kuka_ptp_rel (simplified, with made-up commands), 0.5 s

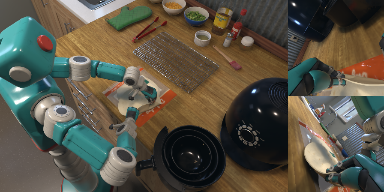R joints 68 80 -109 122 111 16 -46, 307 -158 28, 39 31 -87, 68 53 50, 0, tips 10 25 84, 18 31 82, 6 32 85, -6 26 39, -14 26 36. L joints 76 -23 -80 30 70 -46 -4, 397 -182 49, 1 -3 -100, -56 83 -3, 0, tips 9 -26 83, 14 -31 82, 5 -32 85, -7 -28 38, -14 -27 35. Torso joints 425. Camera -5 -561 855, 41 43 -81, 73 -68 1

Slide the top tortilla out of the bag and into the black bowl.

R: SET_ring({ring_x 0.1, ring_y 1.6, ring_z -1.0})
R: SET_little({little_x -0.2, little_y 1.1, little_z -0.6})
L: GRIP(19.1)
L: SET_thumb({thumb_x -1.3, thumb_y 24.9, thumb_z 3.3})
L: SET_index({index_x 3.0, index_y -22.3, index_z 3.6})
L: SET_middle({middle_x 1.7, middle_y -20.6, middle_z 2.1})
L: SET_ring({ring_x -0.2, ring_y 1.1, ring_z 5.3})
L: SET_little({little_x -0.4, little_y 0.0, little_z 1.5})
